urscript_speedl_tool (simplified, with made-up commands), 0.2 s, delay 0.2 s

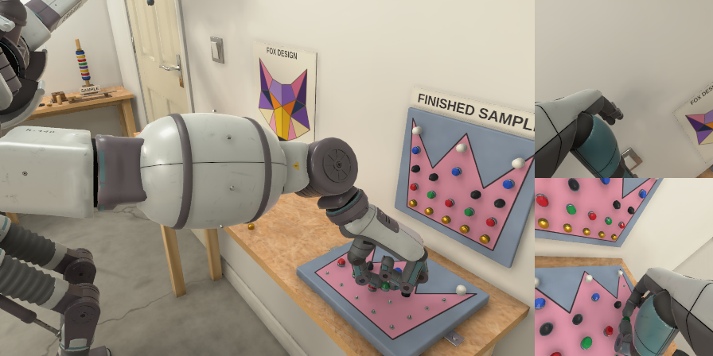R 184 463 481, -1 100 0, 96 1 -29, 0, tips 24 44 133, 27 73 135, 9 56 78. L -284 1 1247, 30 93 19, -83 36 -42, 119, tips 22 14 152, 30 -130 154, 6 -130 154. Base. Camera 1346, -1 46 89, 100 3 0

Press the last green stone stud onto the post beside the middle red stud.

right: speedl(in_tool([-0.003, 0.005, 0.005, 0.00, 0.00, 0.00]), a=5)
right: rq_move(254)
right: set_thumb([-0.004, -0.030, 0.015])
right: set_index([-0.005, 0.020, 0.014])
right: set_middle([0.000, 0.000, 0.000])
left: speedl(in_tool([0.000, 0.000, 0.000, 0.00, 0.00, 0.00]), a=5)
left: rq_move(0)
left: set_thumb([0.000, 0.000, 0.000])
left: set_index([0.000, 0.000, 0.000])
left: set_middle([0.000, 0.000, 0.000])
set_base([0.000, 0.000, 0.00])
